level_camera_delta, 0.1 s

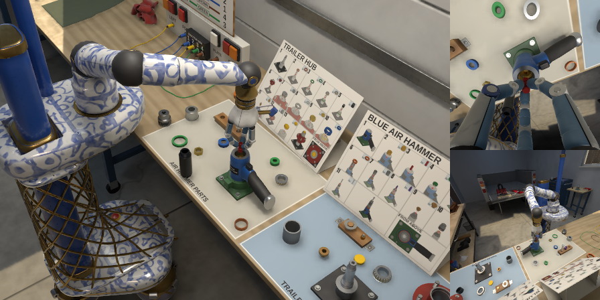R 56 1052 1170, -5 100 -2, -35 -3 -94, 9, tips 0 -11 146, 11 6 147, -13 7 146. Base. Camera 1231, 0 68 73, 100 0 0

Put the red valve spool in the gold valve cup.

R500506500500500502491t500504498i490497495m510497495 B500500500
